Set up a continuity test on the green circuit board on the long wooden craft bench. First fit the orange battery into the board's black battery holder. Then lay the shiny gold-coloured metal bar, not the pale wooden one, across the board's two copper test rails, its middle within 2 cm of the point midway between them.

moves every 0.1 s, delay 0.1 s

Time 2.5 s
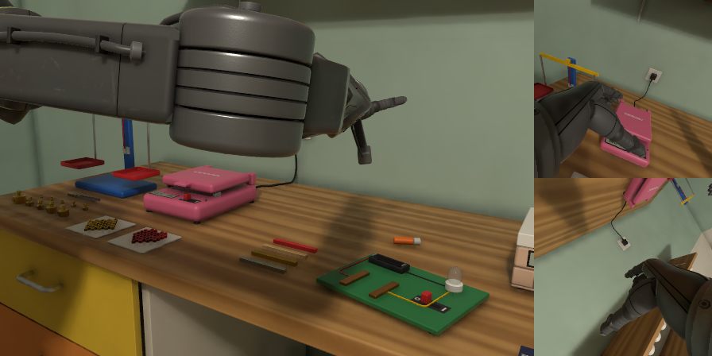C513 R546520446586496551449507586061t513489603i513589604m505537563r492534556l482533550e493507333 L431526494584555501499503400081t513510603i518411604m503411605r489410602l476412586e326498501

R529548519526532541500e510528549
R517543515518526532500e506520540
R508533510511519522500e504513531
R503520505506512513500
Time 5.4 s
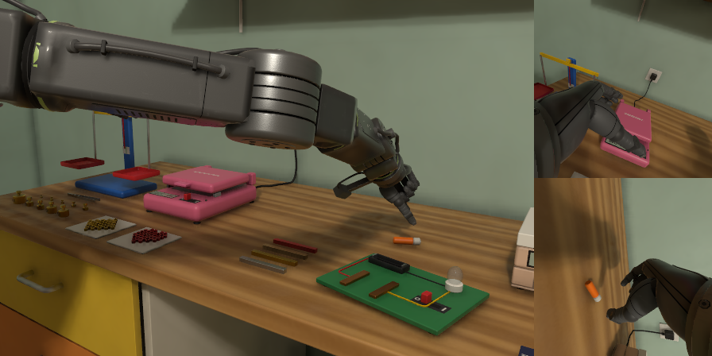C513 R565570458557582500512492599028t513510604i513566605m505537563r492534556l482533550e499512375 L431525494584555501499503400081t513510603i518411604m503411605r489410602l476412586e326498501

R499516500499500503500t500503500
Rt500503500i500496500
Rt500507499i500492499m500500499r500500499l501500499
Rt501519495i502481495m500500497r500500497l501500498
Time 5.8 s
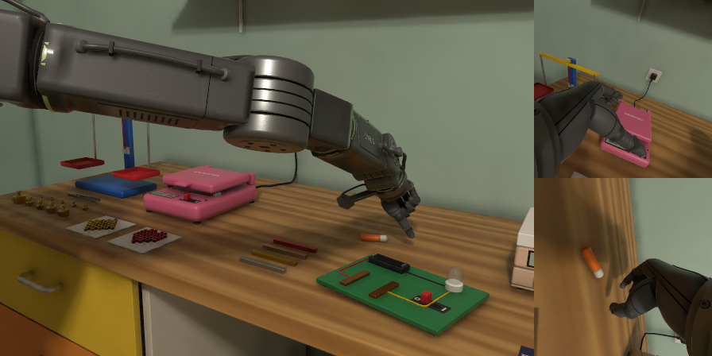C513 R565577458553585498512495599018t513518604i513561605m505537563r492534556l482533550e498514380 L431526494584555501499502400081t513510603i518411604m503411605r489410602l476412586e326498501

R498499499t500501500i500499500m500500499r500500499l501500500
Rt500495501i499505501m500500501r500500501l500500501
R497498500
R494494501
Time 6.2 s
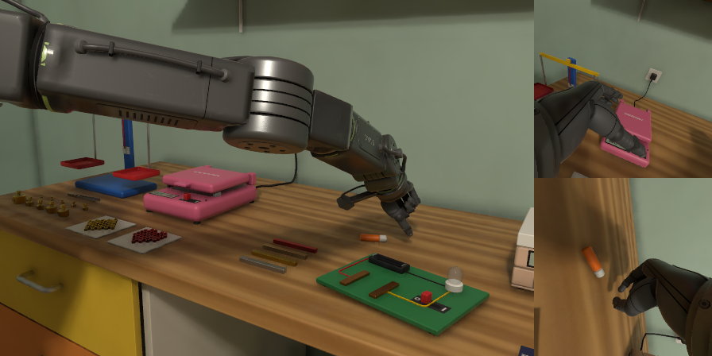C513 R565577458553585498512495599007t513525603i514554604m505537562r492534555l482533549e498514380 L431525494584555501499503400081t513510603i518411604m503411605r489410602l476412586e326498501

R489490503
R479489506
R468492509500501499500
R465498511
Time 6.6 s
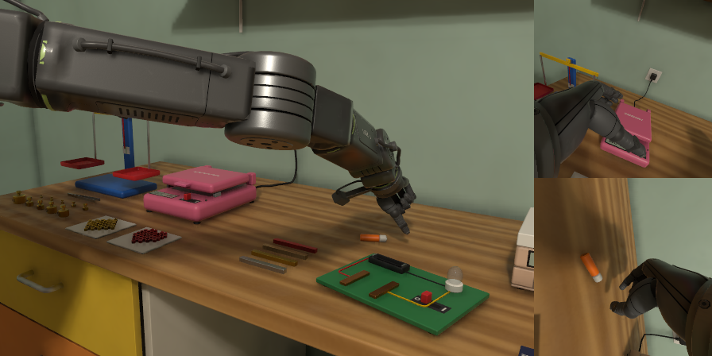C513 R562575459553585498512495599014t513520604i513558605m505537563r492534556l482533550e499513378 L431525494584555501499502400081t513510603i518411604m503411605r489410602l476412586e326498501

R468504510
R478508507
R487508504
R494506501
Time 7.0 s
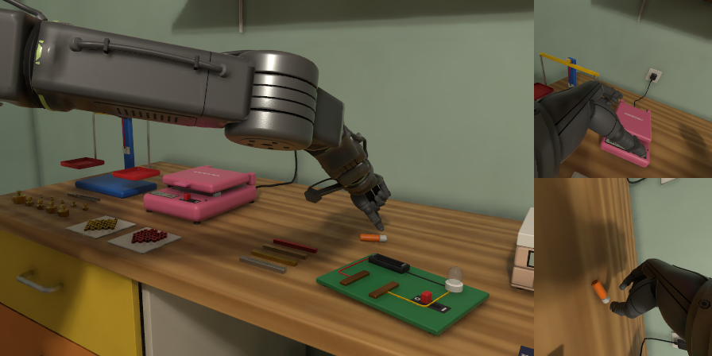C513 R551575463554584497513495599014t513520604i513558605m505537563r492534556l482533550e499513376 L431525494584555501499502400081t513510603i518411604m503411605r489410602l476412586e326498501

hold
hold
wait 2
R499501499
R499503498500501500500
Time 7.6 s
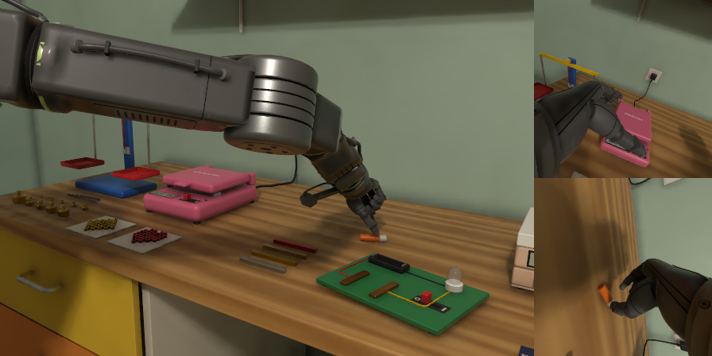C513 R550577463553585498513495599014t513520604i513558605m505537563r492534556l482533550e499514376 L431525494584555501499502400081t513510603i518411604m503411605r489410602l476412586e326498501

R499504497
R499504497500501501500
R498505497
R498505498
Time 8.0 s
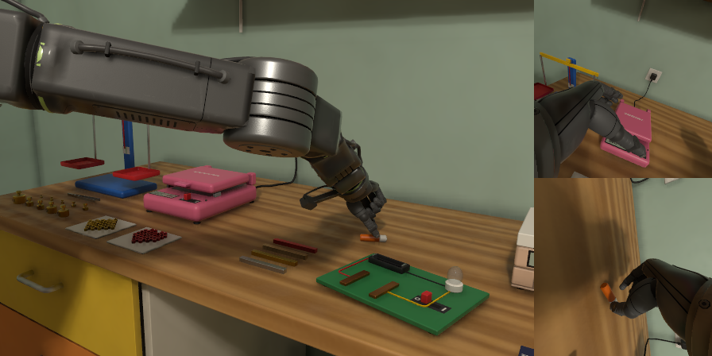C513 R550578462553585497514495599014t513520604i513558605m505537563r492534556l482533550e499515376 L431525494584555501499502400081t513510603i518411604m503411605r489410602l476412586e326498501

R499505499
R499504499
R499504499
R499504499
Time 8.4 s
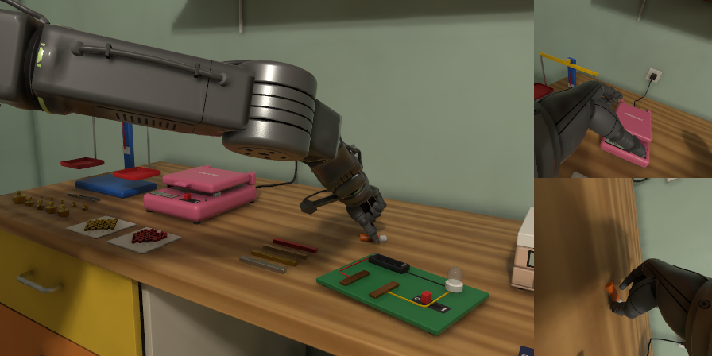C513 R550581462552585497514495599014t513520604i513558605m505537563r492534556l482533550e498516376 L431525494584555501499502400081t513510603i518411604m503411605r489410602l476412586e326498501

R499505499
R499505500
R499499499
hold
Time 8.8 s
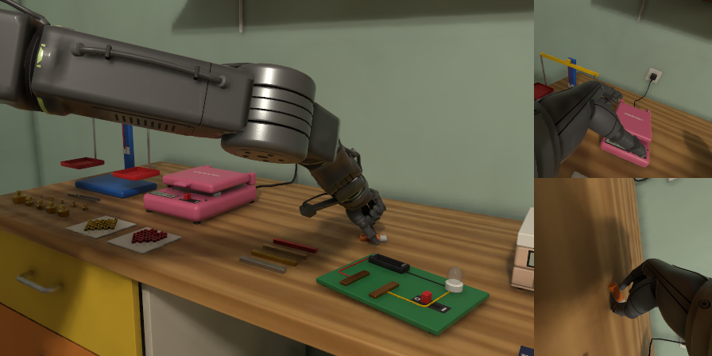C513 R550582462552585497514495599014t512520604i513558605m505537563r492534556l482533550e498516377 L430525494584555501499503400081t513510603i518411604m503411605r489410602l476412586e326498501

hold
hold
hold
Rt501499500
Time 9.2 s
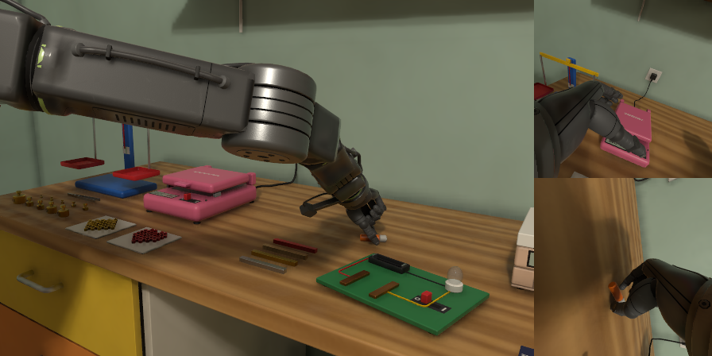C513 R550582462552585497514495599014t512520604i513558605m505537563r492534556l482533550e498516376 L431526494584555501499502400081t513510603i518411604m503411605r489410602l476412586e326498501

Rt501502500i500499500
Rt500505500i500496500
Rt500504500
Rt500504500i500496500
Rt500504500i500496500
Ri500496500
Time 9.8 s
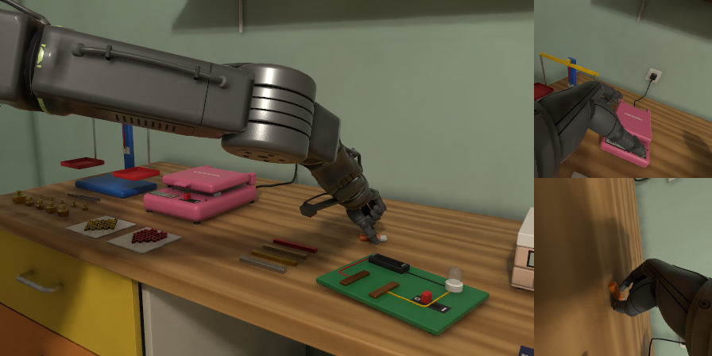C513 R550582462552585497514495599009t513524604i513555605m505537563r492534556l482533550e498516376 L431525494584555501499502400081t513510603i518411604m503411605r489410602l476412586e326498501

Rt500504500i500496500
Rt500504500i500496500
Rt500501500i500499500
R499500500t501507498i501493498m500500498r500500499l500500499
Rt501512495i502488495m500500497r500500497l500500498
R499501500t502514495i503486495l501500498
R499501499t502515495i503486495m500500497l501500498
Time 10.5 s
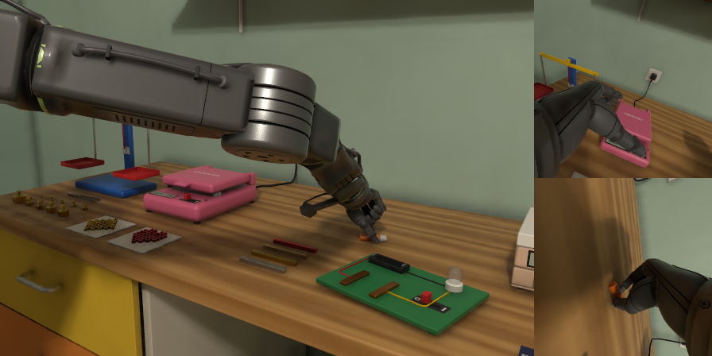C513 R550582462552585497514495599003t512528604i513550605m505537561r492534555l482533549e498516376 L431525494584555501499503400081t513510603i518411604m503411605r489410602l476412586e326498501

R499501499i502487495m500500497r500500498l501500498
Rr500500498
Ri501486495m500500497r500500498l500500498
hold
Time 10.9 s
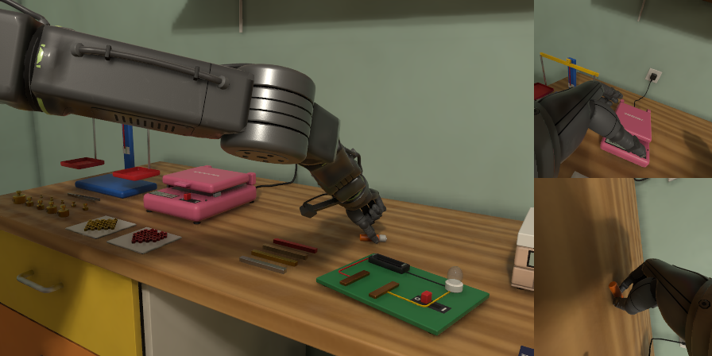C513 R550582462553585497514495599002t512529604i513550605m505537558r492533552l483533547e498517376 L430525494584555501499503400081t513510603i518411604m503411605r489410602l476412586e326498501

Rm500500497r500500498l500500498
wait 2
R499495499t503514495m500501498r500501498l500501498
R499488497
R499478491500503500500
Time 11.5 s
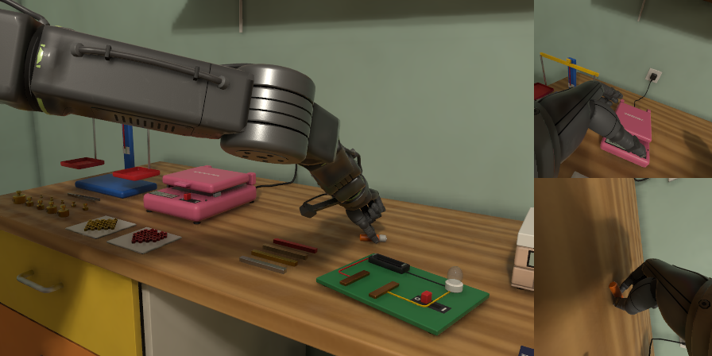C513 R550582462552585497514495599002t512529604i513550605m506537554r492533549l482533544e498516376 L430526494584555501499502400081t513510603i518411604m503411605r489410602l476412586e326498501

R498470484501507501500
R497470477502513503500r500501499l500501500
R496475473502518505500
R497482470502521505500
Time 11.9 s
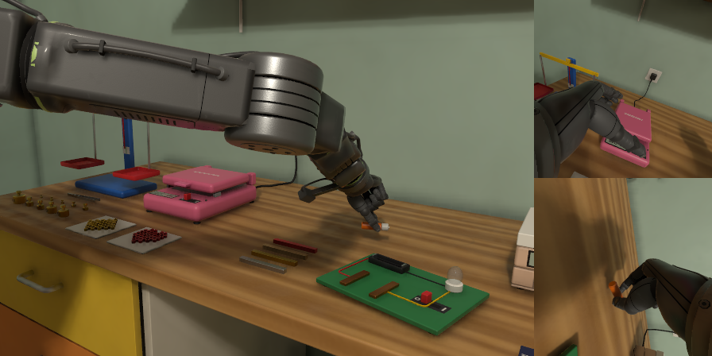C513 R550574457551586494521494598003t513529604i513550605m506538553r492534548l482534543e500513370 L431525494584555501499503400081t513510603i518411604m503411605r489410602l476412586e326498501

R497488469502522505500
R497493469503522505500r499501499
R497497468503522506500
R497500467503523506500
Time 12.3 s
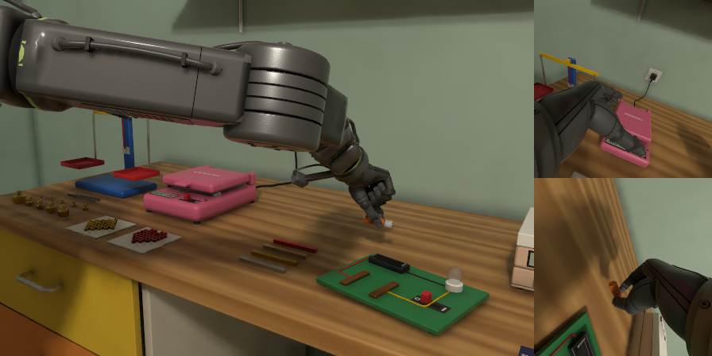C513 R549569447543589485545493589003t513529604i513550605m506538553r492535547l482535543e500511362 L431525494584555501499502400081t513510603i518411604m503411605r489410602l476412586e326498501

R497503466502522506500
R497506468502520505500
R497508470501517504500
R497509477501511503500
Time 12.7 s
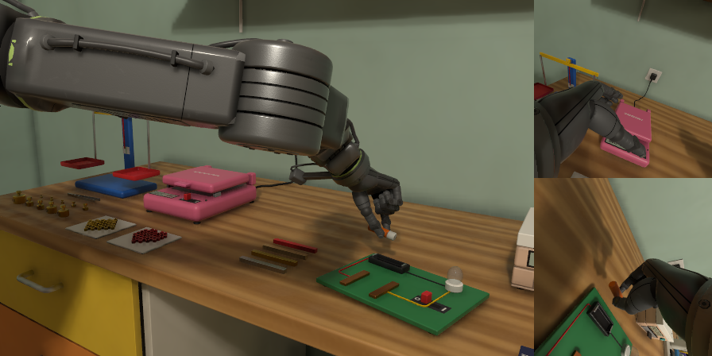C513 R548570435532592479567494574003t513529604i513550605m506538553r491536547l482535543e499511356 L431525494584555501499502400081t513510603i518411604m503411605r489410602l476412586e326498501

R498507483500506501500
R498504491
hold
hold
